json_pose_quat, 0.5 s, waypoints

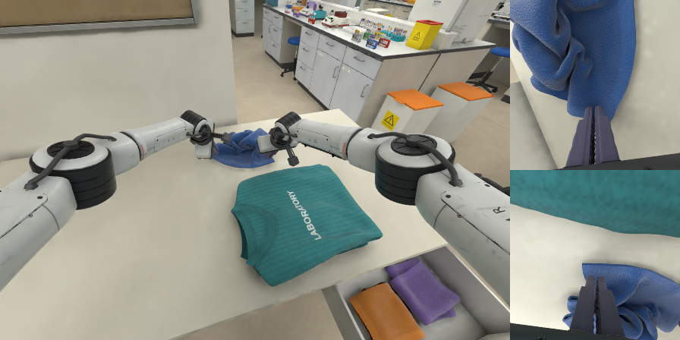R 737 -52 850, 51 15 -85, -28 96 0, 4. L 764 162 847, 54 -4 -84, -84 5 -54, 3. Base. Head 0 46. Camera 151 0 1370, 70 0 -72, 0 -100 0
{"right": {"position": [0.737, -0.052, 0.850], "rotation": [0.273, -0.138, 0.951, 0.040], "gripper": 0.004}, "left": {"position": [0.764, 0.162, 0.847], "rotation": [0.193, -0.658, 0.697, -0.208], "gripper": 0.003}, "base": [0.000, 0.000, 0.000], "head": [0.000, 0.800]}

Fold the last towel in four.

{"right": {"position": [0.740, -0.052, 0.838], "gripper": 0.001}, "left": {"position": [0.765, 0.161, 0.838], "gripper": 0.006}}
